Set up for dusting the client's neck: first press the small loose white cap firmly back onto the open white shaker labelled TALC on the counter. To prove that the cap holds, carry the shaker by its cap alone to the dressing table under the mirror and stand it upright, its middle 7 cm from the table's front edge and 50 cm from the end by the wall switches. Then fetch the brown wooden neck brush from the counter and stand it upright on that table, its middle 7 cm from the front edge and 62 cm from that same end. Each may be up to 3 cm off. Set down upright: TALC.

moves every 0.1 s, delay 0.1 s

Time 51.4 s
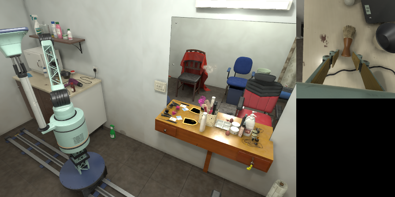C531 R184759794474593527571500570059e247600694

R494499508488501488500
R494500508488501487500
R492502507488500487500
R492502507488500487500
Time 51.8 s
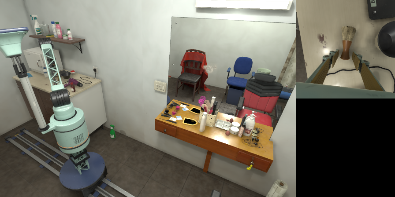C531 R182758797490599510572500569060e240611699

R493504507489500488500
R493504506490500490500
R493504504491500492500
R495504503493500493500
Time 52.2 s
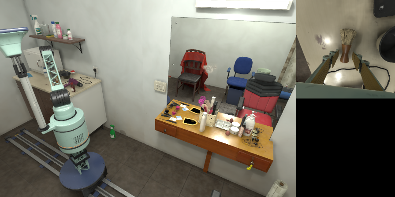C531 R180758800507600494572499569060e231633708

R497503501496499496500
R497502500498499498500
hold
R499502500499500500500
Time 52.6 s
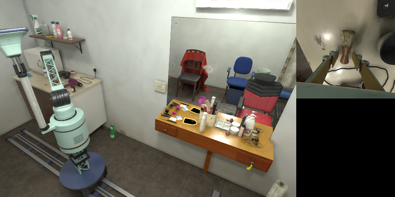C531 R179759801512599488572499569059e227647712

hold
hold
hold
hold
R499501500
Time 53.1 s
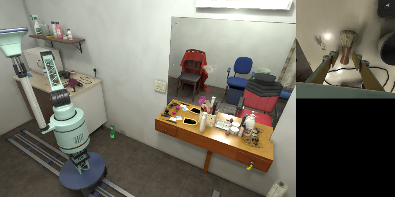C531 R179759801512598488572500569059e227648712

R499502500500500500460
R499502500500500500460
R500500500500500500460
R500499500500500500460
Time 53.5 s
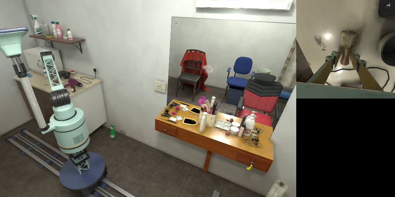C531 R178760801512598488572500569038e227649712

R500500500500500500468
hold
hold
hold
R500493500
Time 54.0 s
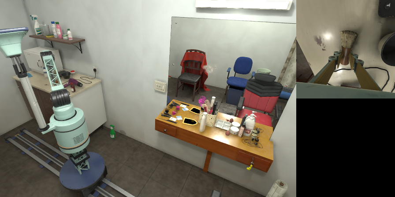C531 R178760801512598488572500569030e227649712

R501484500
R502470497
R504460494
R511454490500501502500
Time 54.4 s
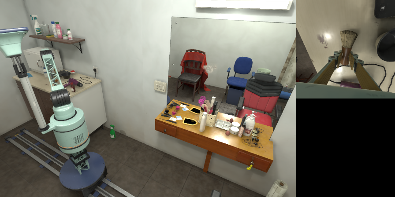C531 R179752800512599488572500570030e227645711

R519455487501502503500
R526462488501504506500
R529469490502505508500
R532476492502506509500
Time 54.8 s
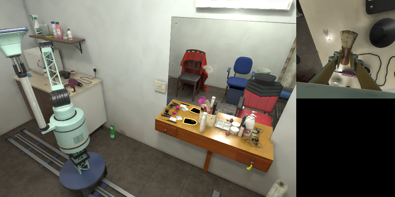C531 R187735795506599491574502567030e235622704

R534478491503507510500
R535480490505509510500
R536482488506510510500
R537482486508511510500
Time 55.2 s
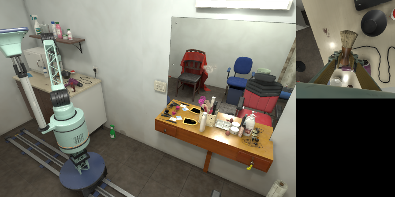C531 R202726791490599498581509558030e252599695

R537483484509512510500
R536483483510512509500
R536485484510512508500
R535486484510513506500
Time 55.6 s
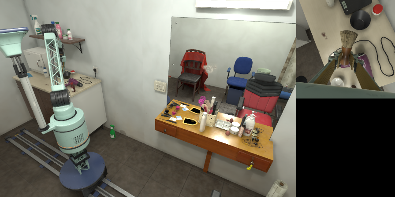C531 R217719784476596516588515545030e269577680

R536486484511513505500
R536486485511514503500
R537487486511514502500
R536487487511513501500
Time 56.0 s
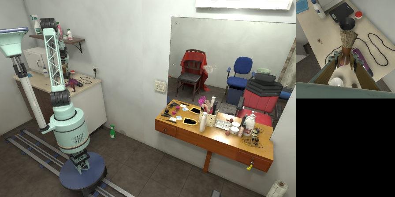C531 R233714778473589537594516529030e280562663

R537488487512514500500
R539488487512514499500
R539487488513513498500
R543489488513513496500
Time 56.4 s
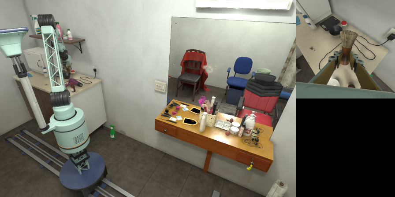C531 R248707772482580557598513512030e285554649

R545490488513513496500
R545488488513514494500
R541485490513514493500
R537483491512513493500
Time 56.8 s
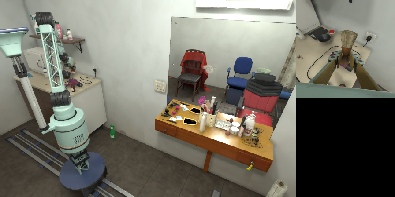C531 R266701767497568573600507497030e288549638

R531483492511511493500
R520487494508508494500
R510493498505506496500
R503497501
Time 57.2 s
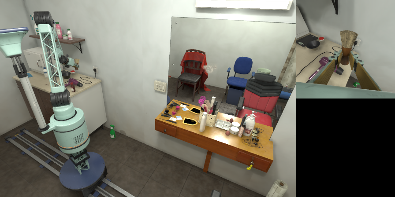C531 R278694763512557581599501484030e288547634

hold
hold
hold
hold
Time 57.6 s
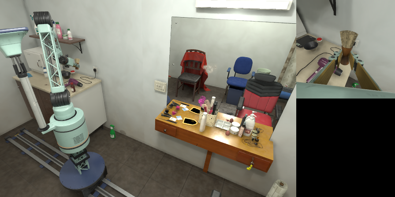C531 R278694763515556582598500482030e287547634

hold
R498500501
hold
hold
hold
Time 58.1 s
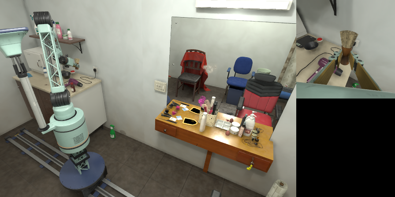C531 R278694764515556582598500482030e287547634

hold
B495499500
B484497500
B470493500
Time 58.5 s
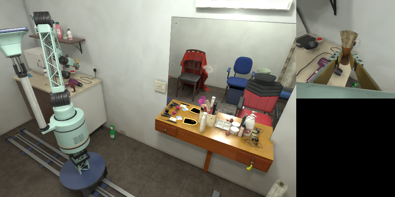C531 R279694763515556581598500482030e287547634

B457490501
B448488501
B442487501
B441487501
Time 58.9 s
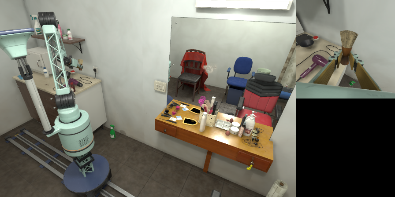C531 R295694753515556582598500482030e301547625

B443488501
B449489501
B458490500
B470493500
